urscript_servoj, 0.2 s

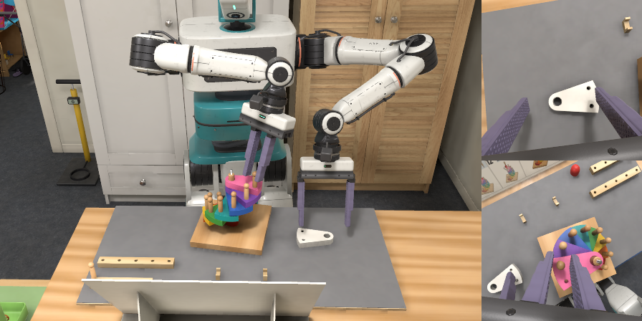R joints 112 0 -100 88 -79 95 -52, 434 7 1015, 17 -25 -95, -70 -71 5, 27. L joints 108 45 -124 120 -110 59 73, 468 188 878, 33 -4 -94, -12 -99 0, 108. Torso joints 361. Base. Camera 1426 -102 1681, -84 7 -53, 9 100 -1
servoj([1.9566, 0.0075, -1.7495, 1.5351, -1.3758, 1.6521, -0.9003]) # right
rq_move(202) # right
servoj([1.8818, 0.7865, -2.1636, 2.0881, -1.9166, 1.0213, 1.2825]) # left
rq_move(40) # left
set_torso([0.361])
set_base([0.000, 0.000, 0.0000])

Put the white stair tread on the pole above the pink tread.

servoj([1.9871, 0.0797, -1.7333, 1.5321, -1.3651, 1.6852, -0.9743]) # right
servoj([1.8334, 0.7330, -2.1574, 2.0857, -1.9713, 1.0197, 1.3611]) # left
set_base([0.000, 0.000, 0.0003])
